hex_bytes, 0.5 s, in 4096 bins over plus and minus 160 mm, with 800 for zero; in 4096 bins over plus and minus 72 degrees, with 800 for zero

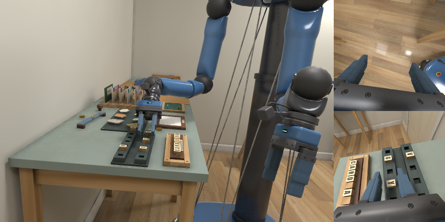R -52 282 802, -2 60 -80, -100 1 3, 36. L 267 263 473, -23 95 -23, -5 23 97, 94. Base. Camera 348, 2 25 97, 100 -7 0

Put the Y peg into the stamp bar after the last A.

75980587D8008008009E9800800800800800800000800800800
